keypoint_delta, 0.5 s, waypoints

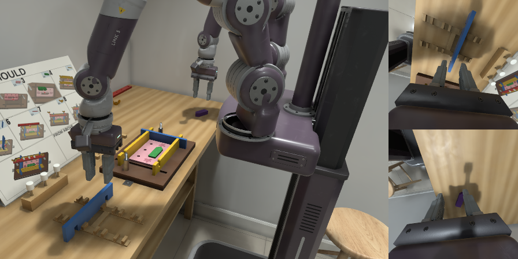R 67 377 1122, 0 100 0, -95 0 31, 46. L -181 396 550, 0 100 1, -99 0 15, 32. Base. Camera 494, 4 43 90, 100 -9 0

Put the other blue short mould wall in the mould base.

R500500500 L487522463499499505495500489 B500500500
